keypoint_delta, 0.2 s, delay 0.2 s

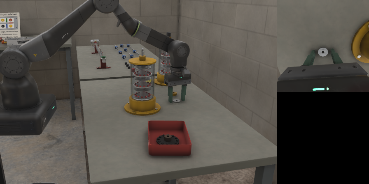R 172 462 1194, 0 100 -1, -94 0 -34, 52. Base. Camera 475, 0 34 94, 100 0 0

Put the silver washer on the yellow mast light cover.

R500500500475500491525500509 B500500500
